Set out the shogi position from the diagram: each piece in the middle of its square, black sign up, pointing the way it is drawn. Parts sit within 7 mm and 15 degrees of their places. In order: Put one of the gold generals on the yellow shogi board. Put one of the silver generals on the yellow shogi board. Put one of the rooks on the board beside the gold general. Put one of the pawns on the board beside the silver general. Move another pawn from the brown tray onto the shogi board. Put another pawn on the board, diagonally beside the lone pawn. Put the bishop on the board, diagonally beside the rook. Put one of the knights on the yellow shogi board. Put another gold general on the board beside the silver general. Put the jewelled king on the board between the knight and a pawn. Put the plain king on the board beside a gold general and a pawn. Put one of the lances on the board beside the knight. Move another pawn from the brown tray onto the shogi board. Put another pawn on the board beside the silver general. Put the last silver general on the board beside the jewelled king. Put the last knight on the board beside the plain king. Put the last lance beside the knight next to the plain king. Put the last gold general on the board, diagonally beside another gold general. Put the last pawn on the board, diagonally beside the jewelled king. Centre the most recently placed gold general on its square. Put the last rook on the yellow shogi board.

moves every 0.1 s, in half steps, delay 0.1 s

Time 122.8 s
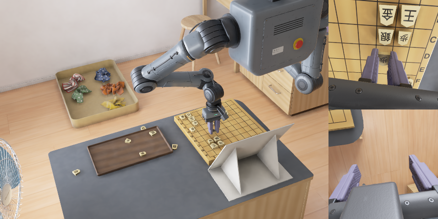C536 R584782722470595513459475588094e643763644 L536816627500600500404500471021e463729613

L498522500
L500518500
L500512500
L500506500502500500510
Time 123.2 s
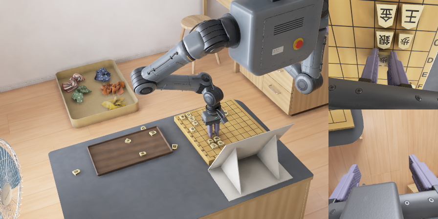C536 R584782722470595513459475588094e643763644 L536820627500600500404500472021e463729611

L500502500500500500506
L500502500500500500500
hold
hold
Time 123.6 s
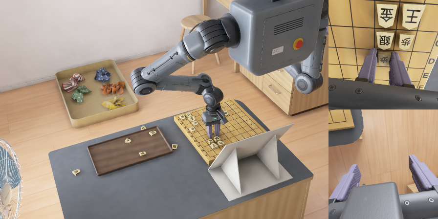C536 R584782722470595513459475588094e643763644 L536820627500600500404500472027e463729610

hold
L500492500
L500478500
L496466501500504500500e498492517
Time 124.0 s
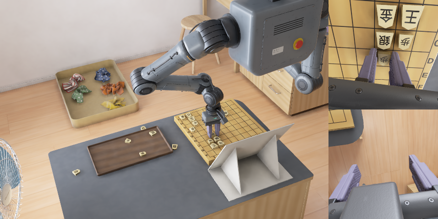C536 R584782722470595513459475588094e643763644 L536819627500600500404500472027e463729610

L492460500500510500500e494486518
L483468496500524500510
L469486491500538502500
L458498487500554500500
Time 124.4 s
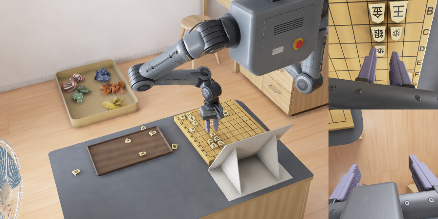C536 R584782722470595513459475587094e643763644 L533812626500600500401500485027e461726611

L448500488500566500500
L443500487500572500500
L443500487500576500500e474442451
L443500485500578500500
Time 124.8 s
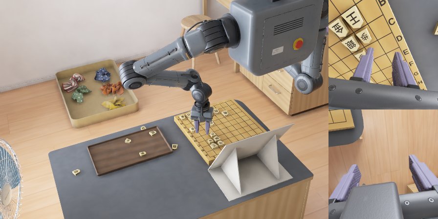C536 R584782722470595513459475587094e643763644 L521812624500600500406500534037e454716601

L441500487500576500500
L443500485500576500500
L443500487500576500500
L441506487500576500500
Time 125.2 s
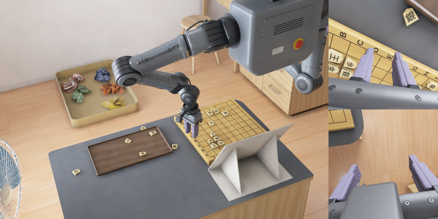C536 R584782722470595513459475588094e643763644 L509812621500600500440500580037e450704589

L443518485500576500500
L447528486500570500500
L454532488502560500500
L466530494502546500500
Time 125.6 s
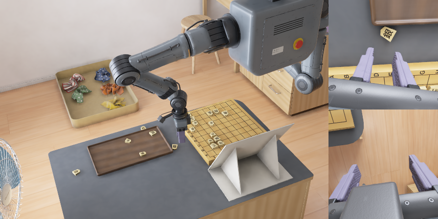C536 R584782722470595513459475588094e643763644 L497817618500600500490500600037e450698580

L478524495500530502500
L489514498500516502500e498500509
L496506499500506500500
L498500500500502500500
